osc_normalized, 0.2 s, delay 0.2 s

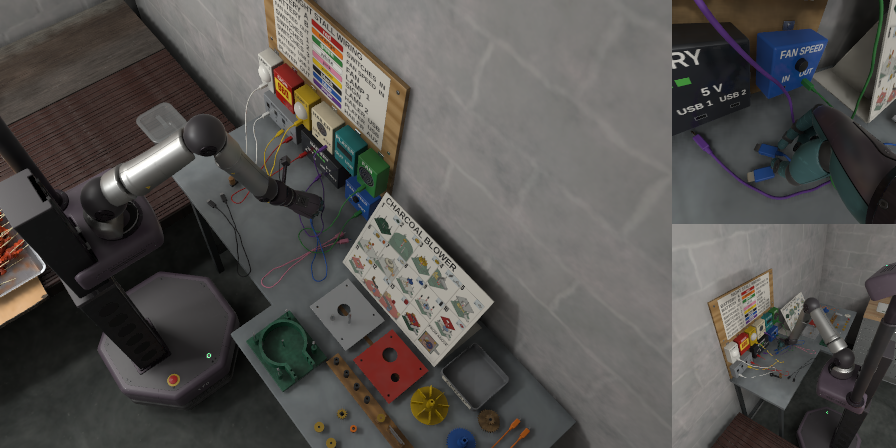R 599 -180 29, 34 24 -91, 58 -81 0, 6, tips 15 31 125, 16 61 126, 6 44 74, -10 40 66, -21 39 60. Base. Camera 27 -1000 1634, 32 39 -87, 79 -61 1

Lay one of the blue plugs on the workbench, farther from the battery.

[0.000, 0.000, 0.000, 0.000, 0.000, 0.000, 0.87, 0.000, 0.000, 0.000, 0.000, 0.000, 0.000, 0.000, 0.000, 0.000, 0.000, 0.000, 0.000, 0.000, 0.000, 0.000, 0.000, 0.000, 0.000]
